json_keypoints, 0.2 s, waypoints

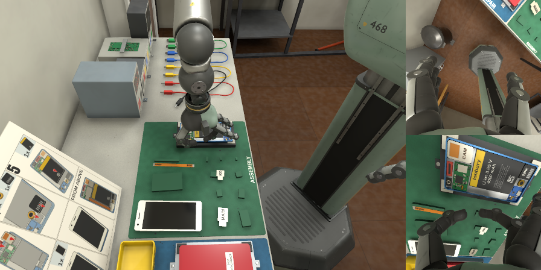R 473 -209 43, -6 1 -100, -97 25 7, 19, tips 0 -20 129, 23 102 129, 0 17 131, -23 99 132. L 366 222 255, 0 0 -100, 0 -100 0, 126, tips 0 76 145, 23 -74 147, 0 -74 147, -23 -74 147. Base. Camera 744 167 625, -38 -52 -76, -82 56 3
{"right": {"points": [480.9, -211.1, 162.5, 492.3, -214.2, 41.5, 454.2, -204.4, 44.1], "thumb": [0.0, -20.3, 129.4], "index": [23.0, 102.1, 129.0], "middle": [0.0, 16.8, 130.5], "ring": [-23.0, 99.2, 132.2]}, "left": {"points": [366.5, 222.3, 374.9, 366.4, 149.3, 254.9, 366.3, 295.4, 254.9], "thumb": [0.0, 75.7, 144.9], "index": [23.0, -74.0, 146.6], "middle": [0.0, -74.0, 146.6], "ring": [-23.0, -74.0, 146.6]}, "base": [0.0, 0.0, 0.000]}

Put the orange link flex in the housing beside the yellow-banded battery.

{"right": {"points": [490.3, -208.9, 162.3, 495.6, -213.0, 41.8, 474.9, -197.8, 43.1], "thumb": [0.0, -16.5, 126.8], "index": [23.0, 101.2, 130.0], "middle": [0.0, 10.7, 128.0], "ring": [-23.0, 101.2, 130.2]}, "left": {"points": [366.9, 222.5, 374.6, 366.9, 149.5, 254.6, 366.7, 295.6, 254.6]}, "base": [0.5, 0.0, 0.001]}
